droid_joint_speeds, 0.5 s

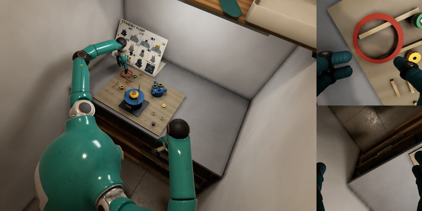R joints -5 140 77 104 -39 104 154, 325 -180 358, 0 0 -100, 0 100 0, 126, tips 0 -75 146, 12 74 147, -12 74 147. L joints 90 100 -79 66 -71 81 -101, 467 629 70, 1 -1 -100, 3 -100 1, 58, tips 0 45 145, 12 -31 132, -12 -30 132. Torso joints 400. Base. Camera 72 -377 1145, 36 45 -82, 87 -49 11

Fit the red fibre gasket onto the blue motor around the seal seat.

[0.00, 0.00, 0.00, 0.00, 0.00, 0.00, 0.00, 0.00, 0.000, 0.000, 0.000, 0.000, 0.000, 0.000, 0.000, 0.000, 0.000, -0.05, 0.04, 0.00, 0.03, 0.01, -0.03, 0.98, 0.77, 0.000, -0.031, -0.024, 0.000, 0.019, -0.001, 0.000, 0.018, -0.001, 0.000, 0.000, 0.000, 0.000]
